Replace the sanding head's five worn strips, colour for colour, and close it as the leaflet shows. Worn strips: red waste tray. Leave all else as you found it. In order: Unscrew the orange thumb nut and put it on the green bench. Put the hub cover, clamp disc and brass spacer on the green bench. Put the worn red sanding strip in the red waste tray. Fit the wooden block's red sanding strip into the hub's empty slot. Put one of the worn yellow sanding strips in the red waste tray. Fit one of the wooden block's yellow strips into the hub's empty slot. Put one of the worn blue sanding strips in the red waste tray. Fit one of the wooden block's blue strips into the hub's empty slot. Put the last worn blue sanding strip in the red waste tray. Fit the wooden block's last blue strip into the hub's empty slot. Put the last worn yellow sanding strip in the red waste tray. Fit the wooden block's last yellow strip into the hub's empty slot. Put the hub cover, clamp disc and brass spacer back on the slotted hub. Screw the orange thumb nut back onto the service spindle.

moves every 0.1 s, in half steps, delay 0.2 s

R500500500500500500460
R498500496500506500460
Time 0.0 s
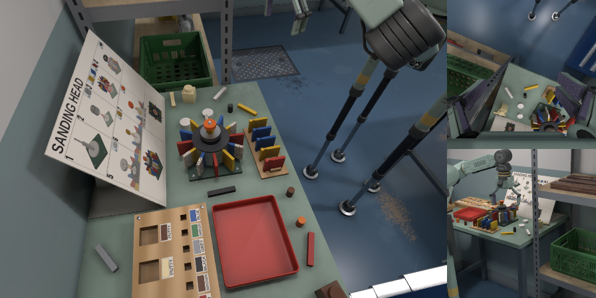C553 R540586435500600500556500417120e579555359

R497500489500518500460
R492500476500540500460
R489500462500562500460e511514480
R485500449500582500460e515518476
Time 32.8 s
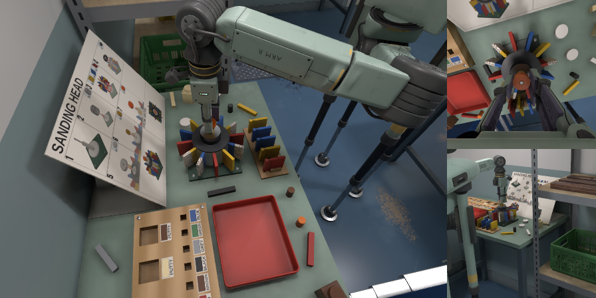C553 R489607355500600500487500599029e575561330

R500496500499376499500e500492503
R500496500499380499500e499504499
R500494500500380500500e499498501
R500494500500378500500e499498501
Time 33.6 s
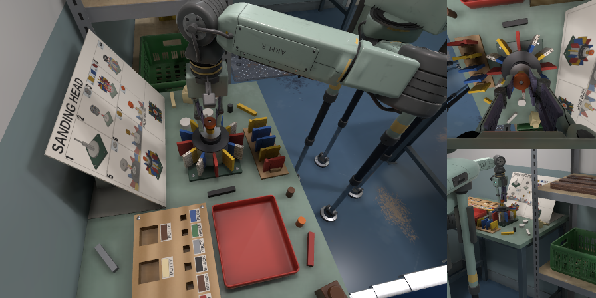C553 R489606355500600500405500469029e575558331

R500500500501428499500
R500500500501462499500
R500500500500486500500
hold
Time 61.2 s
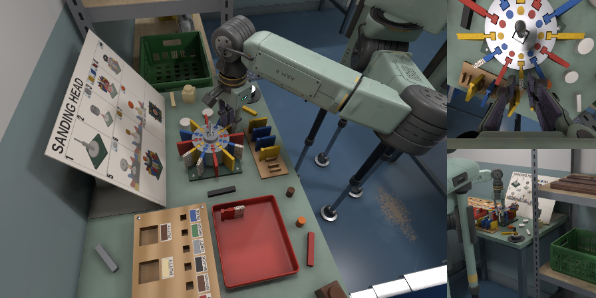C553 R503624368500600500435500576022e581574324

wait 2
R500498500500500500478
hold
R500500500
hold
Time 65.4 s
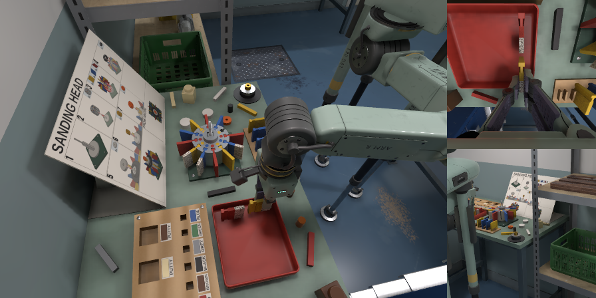C553 R522629312500600500481500598007e612577320

R500510500
R500502500500500500515
hold
R500502500
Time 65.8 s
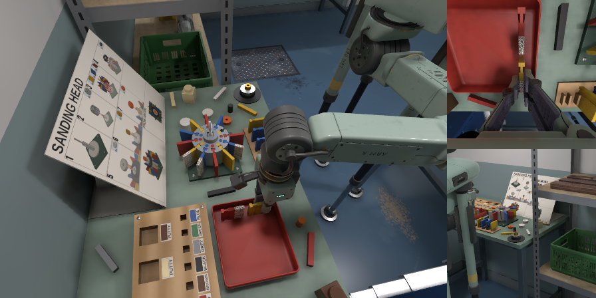C553 R522631312500600500481500598007e612578320

hold
hold
hold
R500498500
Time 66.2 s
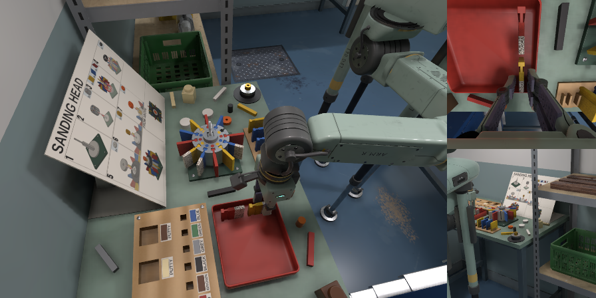C553 R522631312500600500481500598022e612578320

R500486500
R500472500
R500462506
R503458517
R511464544
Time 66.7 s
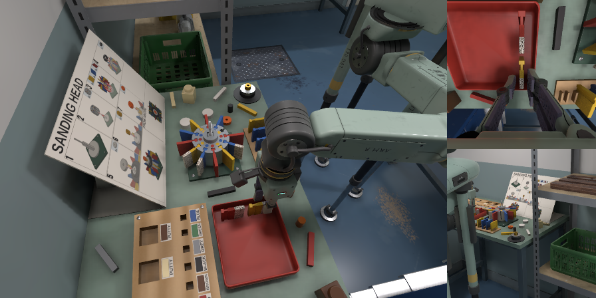C553 R522626312500600500481500598022e612575320

R520470572
R526480594500498500500
R528484604
R527488608501498499500
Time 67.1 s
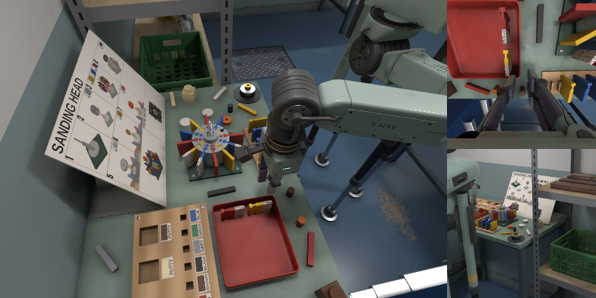C553 R526620325500600499480500598022e615571322

R527494605501498499500
R523502591501498499500
R520512574
R512520545503498500500
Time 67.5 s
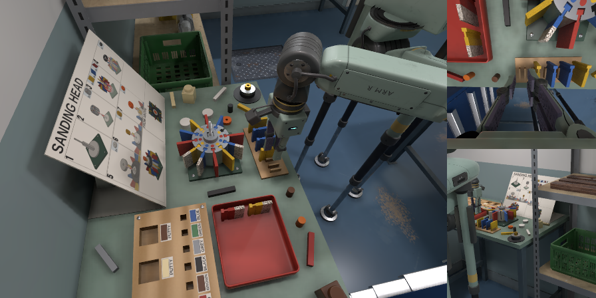C553 R531619346500600499479501598022e618567323

R505522518
R502516504
hold
hold
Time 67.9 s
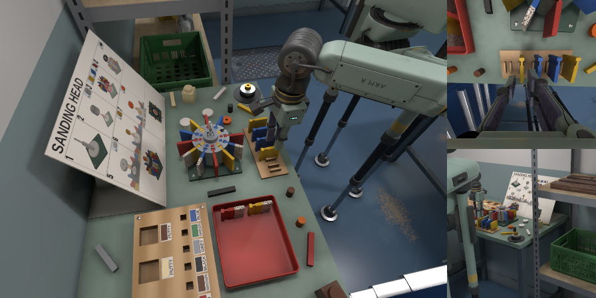C553 R533622352500600500478500598022e618568323

hold
R499508501
R499516501
R500526500
R500532500
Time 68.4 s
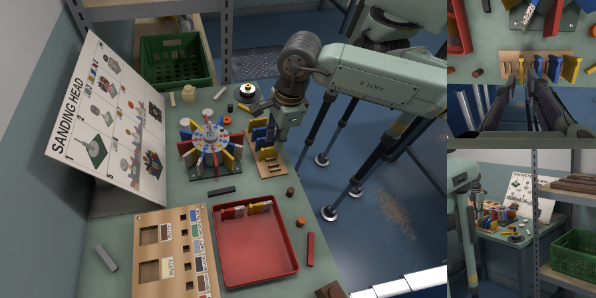C553 R532624353500600500478500598022e618568323

R500528500
R500522500500498500478
hold
R500504500500500500500
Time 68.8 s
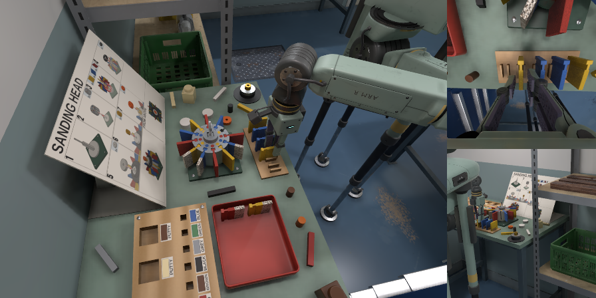C553 R532630353500600500478500597022e617571322

hold
hold
hold
hold
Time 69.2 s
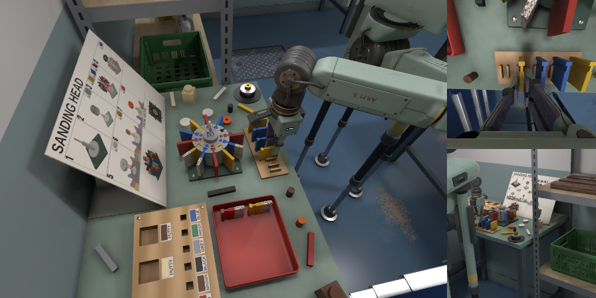C553 R532630353500600500478500597008e617571322

hold
R500498500
R500488500
R500472500
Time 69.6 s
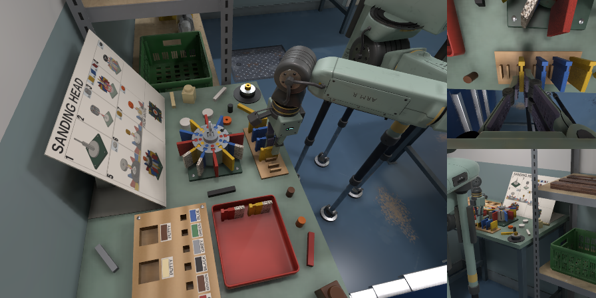C553 R532630353500600500478500597007e617571322

R497446500e496484504
R492424503500496500500
R478410512500490500500
R461412521500480500500
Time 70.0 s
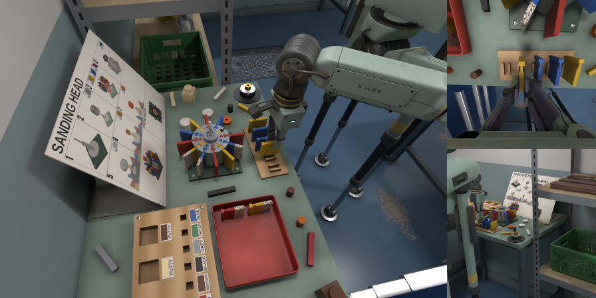C553 R532620353500600500477500597007e617567323

R437434531501470499500
R419458542501462499500e403476509
R409478549500456500500e390488511
R409492549499456501500e396498514
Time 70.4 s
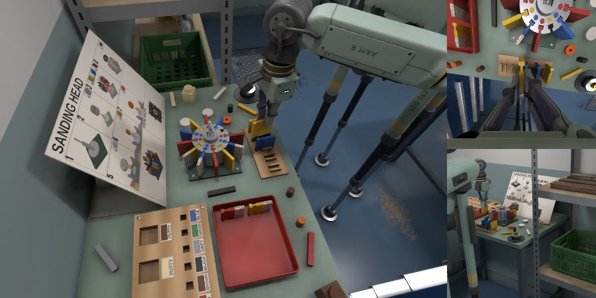C553 R520605359501600501458500591007e603558326

R427504538499464501500e415510510
R444516530499474501500e438516507
R469524515499486501500
R489524506
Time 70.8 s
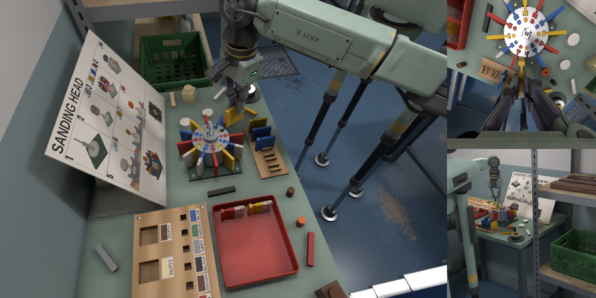C553 R504606367501600500436501577007e584559328

R500514500501498501500
R501506499
R500502500
hold
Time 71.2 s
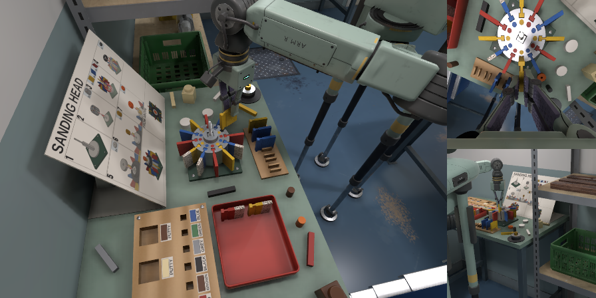C553 R503609368500600500434500575007e583560328

hold
R500502500
R500504500501500501500
R500506500
R500508500
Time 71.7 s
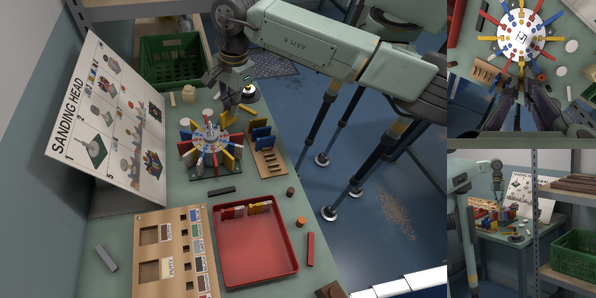C553 R503610368500600501434499575007e583560328

R500510500
R500510500
R500508500
R500508500
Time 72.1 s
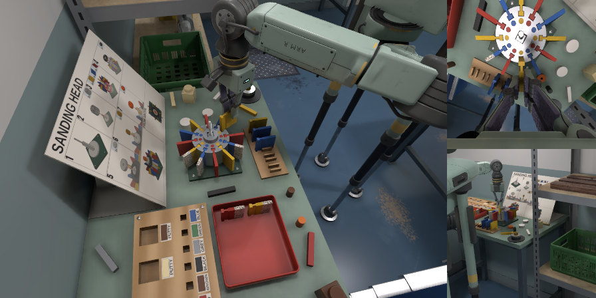C553 R503611368500600501434499575007e583561327

hold
hold
hold
R500514500
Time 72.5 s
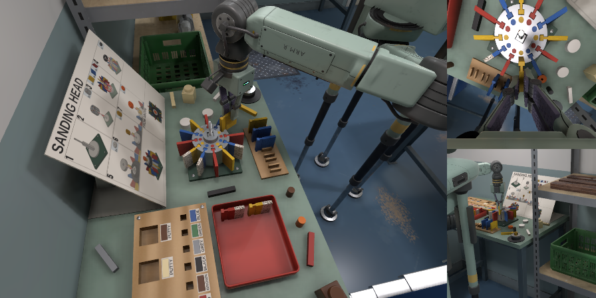C553 R503612368500600501434499575007e583562327

R500530500
R500546500
R500552500
R500544500
R500530500
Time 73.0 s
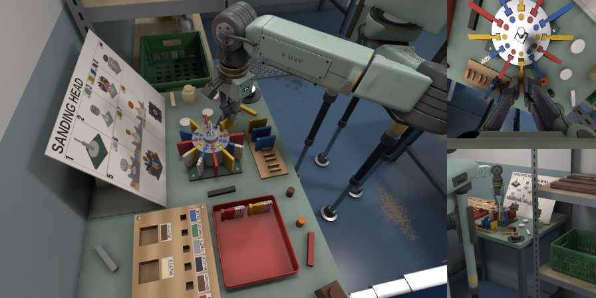C553 R503619368500600501434499575007e583565326

R500514500
R500504500500500500515
hold
hold
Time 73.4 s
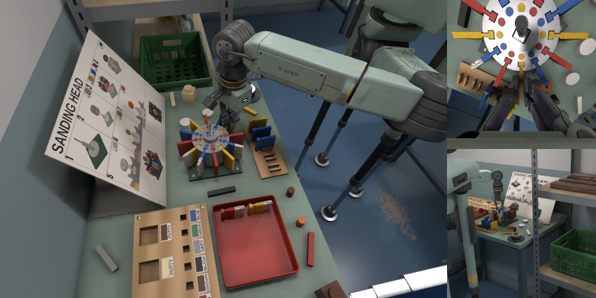C553 R503625368499600501434499575007e583567325

hold
R500498500
R500488500
R501476499499500499500
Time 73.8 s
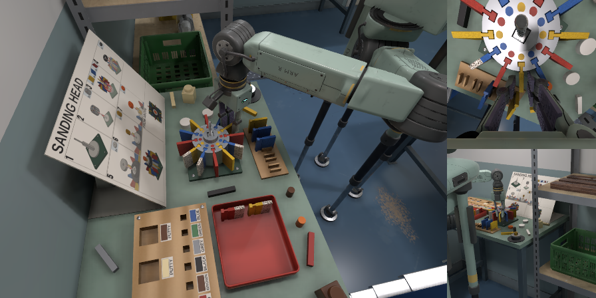C553 R503625368500600501434499575022e583567325

R501462499497502500500
R501458496499508499500
R504462484500526500500
R505474469500548500500
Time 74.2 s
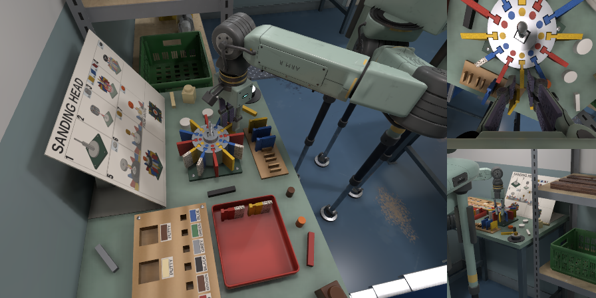C553 R503619368500600500435500576022e583564326

R507486455500574500500
R510494446500590500500
R510500443500594500500
R510506446500588500500e527514489
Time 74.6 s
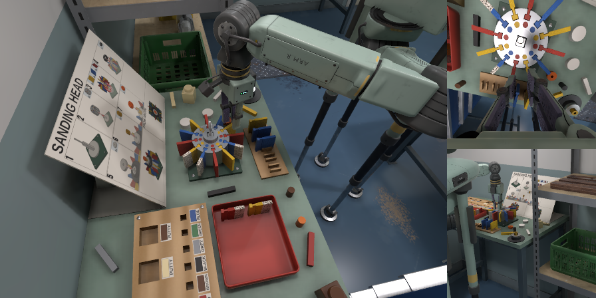C553 R504614361500600500470500595022e587568324

R509516459500570500500e522504494
R506524473500546500500
R504534487500524500500
R501538496
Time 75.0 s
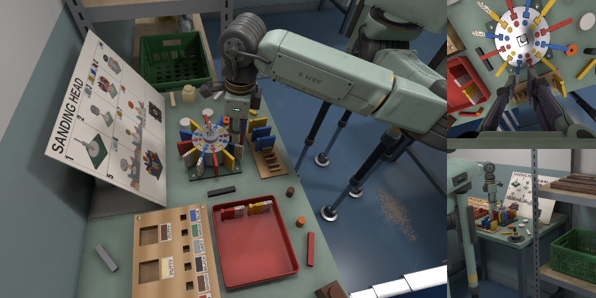C553 R506616351500600501526500597022e591571322

R500536500
R500528500
R500516500
hold
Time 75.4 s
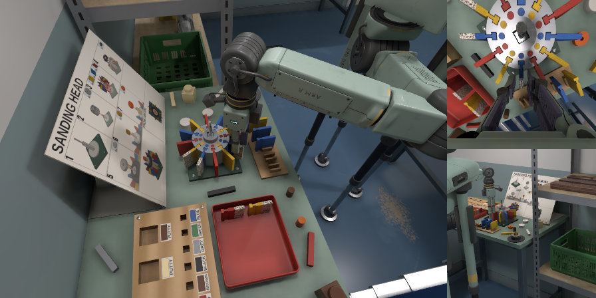C553 R507623350500600501532499595022e592575321

hold
hold
R499500501500500500478
hold
R500500500
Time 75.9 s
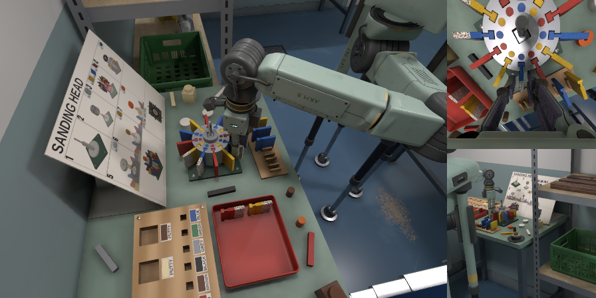C553 R506625350500600500532500595022e592575321

hold
hold
hold
hold
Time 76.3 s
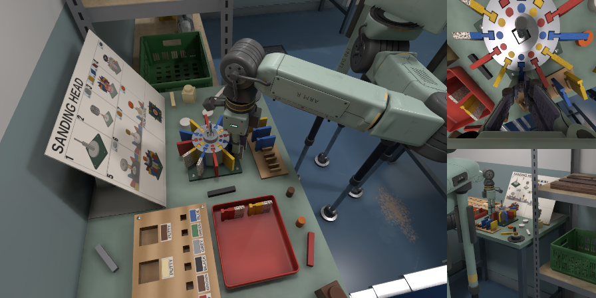C553 R506625350500600500532500595008e592575321

hold
R500492500
R500480500
R500462500
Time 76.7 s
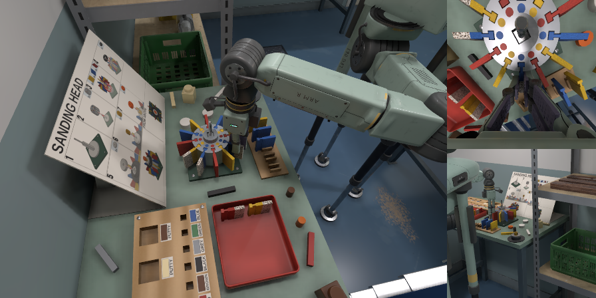C553 R506624350500600501532499595007e592575321

R500442500
R500434500
R500438500
R500454486499496499500
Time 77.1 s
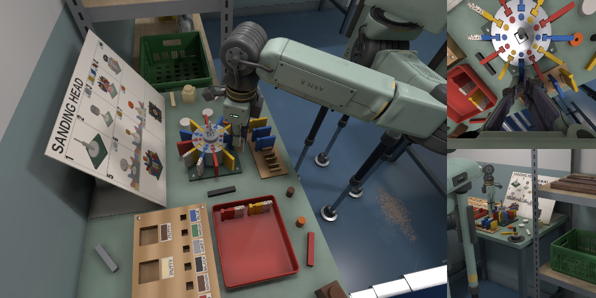C553 R506614350500600501532500595007e591570323

R501472465499490499500
R503488436500482500500
R502500411500474500500
R502508394500468500500
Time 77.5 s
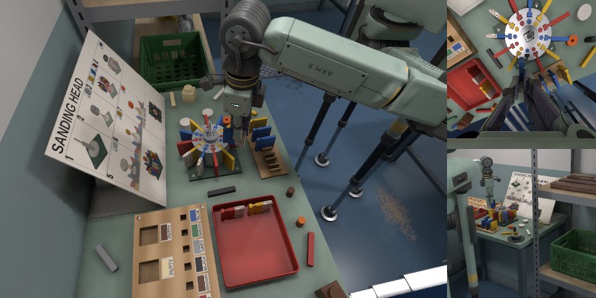C553 R507607343500600500525500597007e592566323

R502514394499468501500
R503518390499466501500
R503518390497466500500
R502522397497468500500
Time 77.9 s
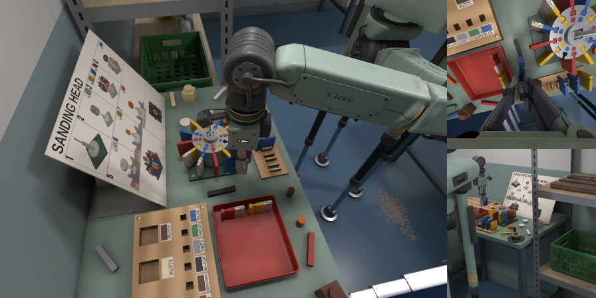C553 R507609321500600501502499600007e595568322

R501526412497474500500
R500528436499482501500
R501528465499490501500
R500520489497496500500
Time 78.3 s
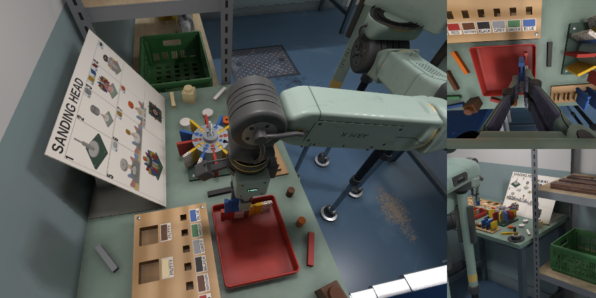C553 R508614302500600501483499598007e594571322

hold
R499502501500500500500
hold
R500500500
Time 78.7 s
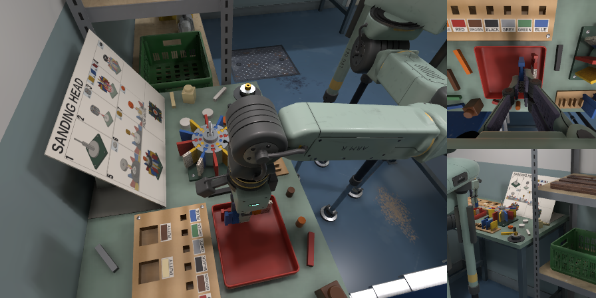C553 R508617300500600500481500598007e594572321

R499504499
R496512499
R494528500500498500500
R496546499
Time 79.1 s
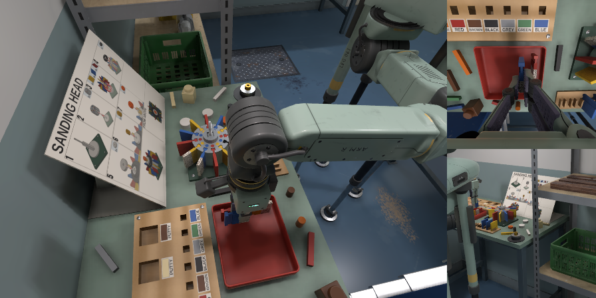C553 R508618300500600500481500598007e594573321

R500554500
R500548500
R500534500
R500524500
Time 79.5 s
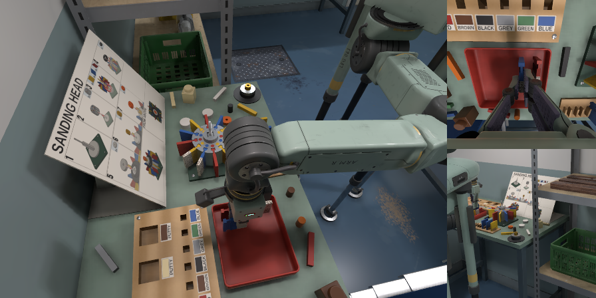C553 R507628300500600500480500598007e595577320

R500514500
hold
R500500500500500500515
hold
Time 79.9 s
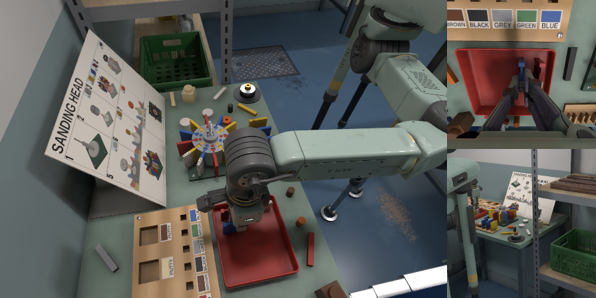C553 R507631300500600500480500598007e595579320

hold
hold
hold
hold
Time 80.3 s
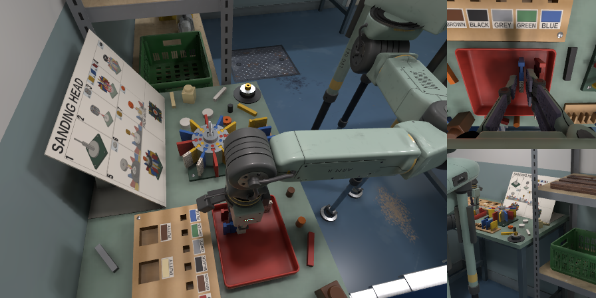C553 R507631300500600500480500598022e595579320

R500494500
R500480500
R500468503
R503460508
R511462527
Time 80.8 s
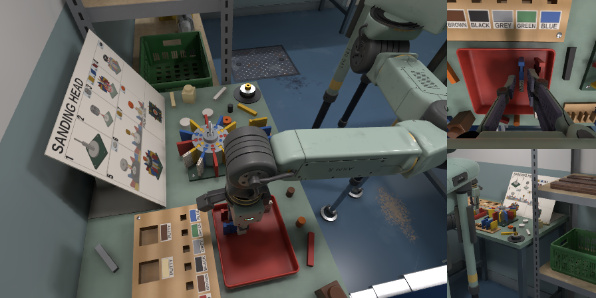C553 R507629300500600500480500598022e595577320

R523470555
R532478580
R538484597e545494499
R539488604501498499500
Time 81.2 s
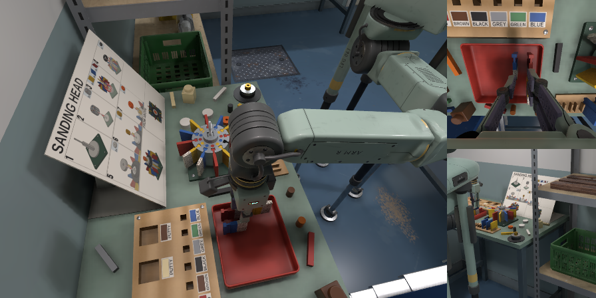C553 R510621308500600499480500598022e600573321

R541492608
R541492608
R542494607503498500500
R542496607
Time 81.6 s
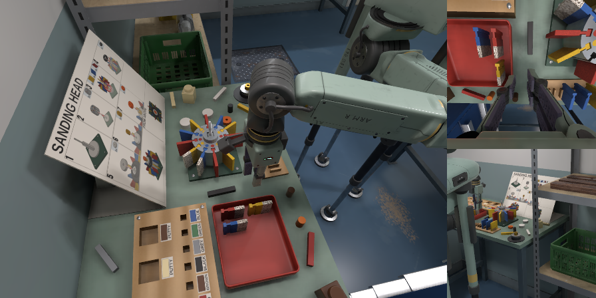C553 R518619330500600499479501598022e608571321

R539498604
R536502595501498499500
R532508580
R521516559
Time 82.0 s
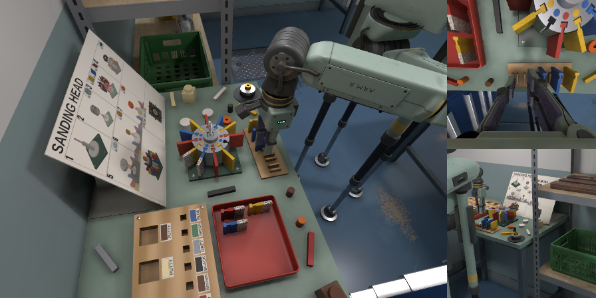C553 R526618352499600499479501598022e612568322

R509522531
R502518510
R501510501503500500500
hold
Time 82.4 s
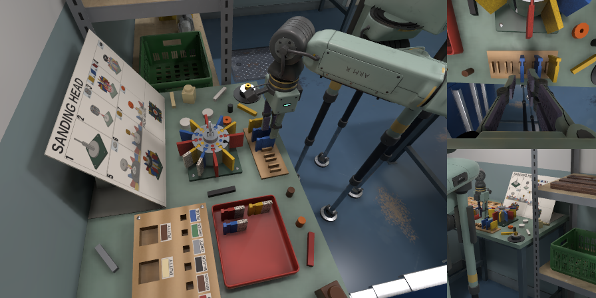C553 R530622361500600499478501598022e611568322

R500500500
hold
hold
R500508500
R500518500
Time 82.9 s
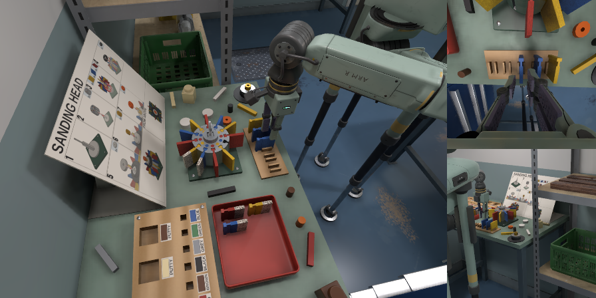C553 R530622362500600500478500598022e611568322

R500528500
R500532500
R500528500
R500520500500502500478
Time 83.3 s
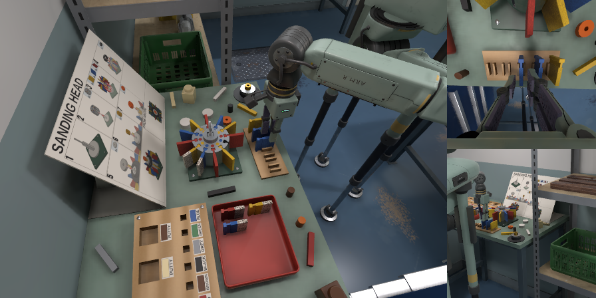C553 R530627362500600500478500598022e611570321

R500510500
R500504500500500500500
hold
hold
